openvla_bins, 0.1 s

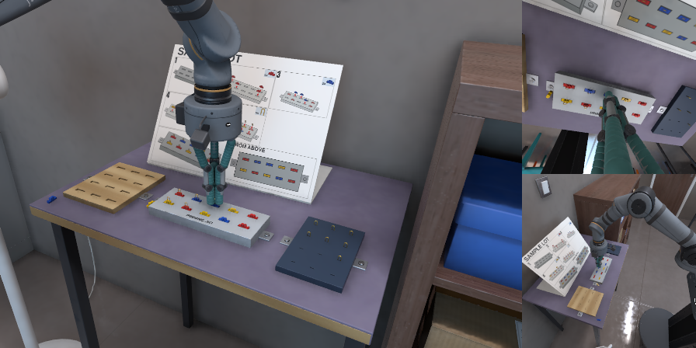R -90 46 772, -4 88 47, 82 -24 52, 2. Base. Camera 441, 4 -89 -46

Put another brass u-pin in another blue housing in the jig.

128 128 128 128 128 128 0 128 128 128
